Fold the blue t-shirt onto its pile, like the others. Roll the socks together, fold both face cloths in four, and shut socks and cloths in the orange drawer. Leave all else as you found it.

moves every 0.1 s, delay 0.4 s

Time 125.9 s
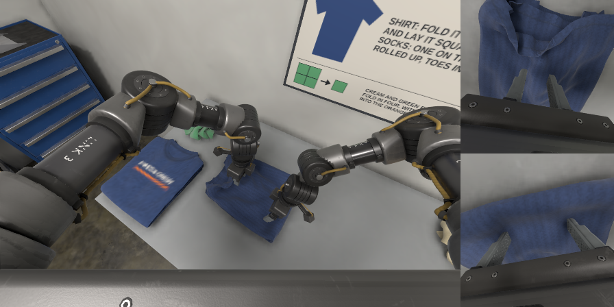C554 R539678318482598511447500415100e604576321 L509665339499600500553501585036e458564328 E500554

L494504504
L489502507
L484501509
L483501510
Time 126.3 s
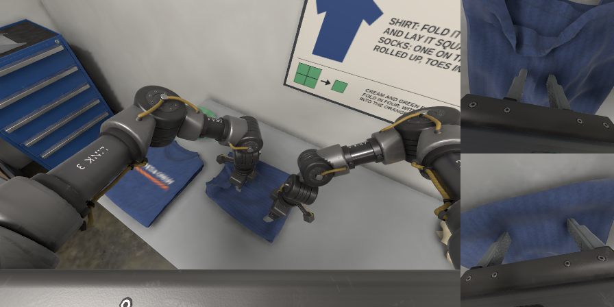C554 R539678318482598511447500415100e605576321 L511672338499600499553501585036e461570326 E500554

R500501500 L483501510
L484501510
L485501510
L485501510
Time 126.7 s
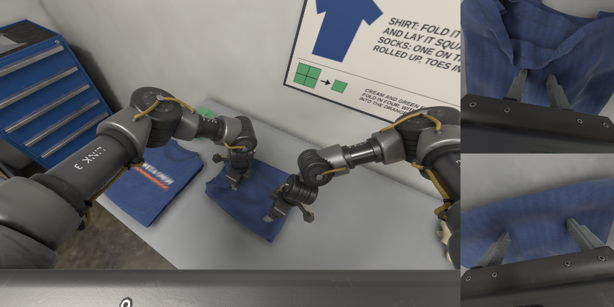C554 R539678318482598511447500415100e604576321 L506674340499600500553501585036e457571327 E500554

L486501510
L486501509e491495502
L486501509
L486501509
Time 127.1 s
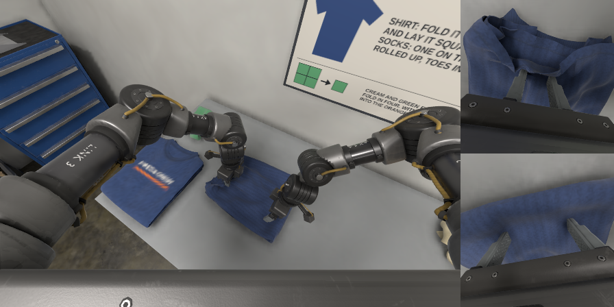C554 R539678318482598511447500415100e605576321 L499675345500600499553501585036e452570328 E500554

L487501508
L488502508
L488502508
L488502507
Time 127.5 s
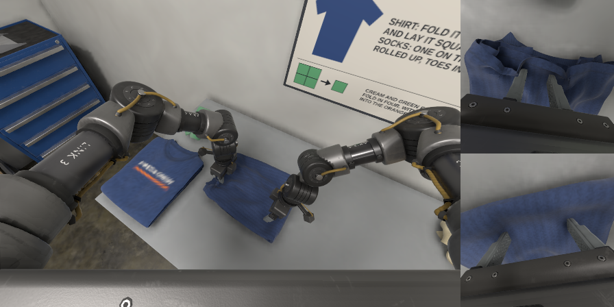C554 R539678318482598511447500415100e605576321 L493675349500600500553501585036e448569329 E500554

L489501507
L489500507
L489500507
L490500506
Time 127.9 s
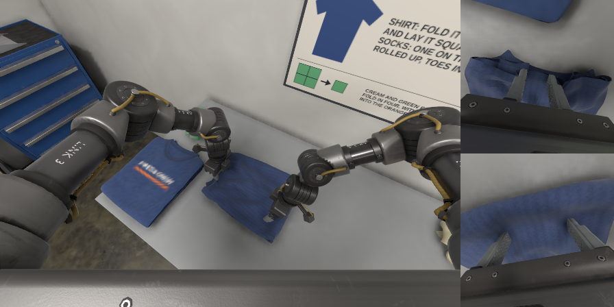C554 R539678318482598511447500415100e605576321 L487676352500600500553501585036e444569329 E500554

L493498505
L495490504
L497480503
L499466502
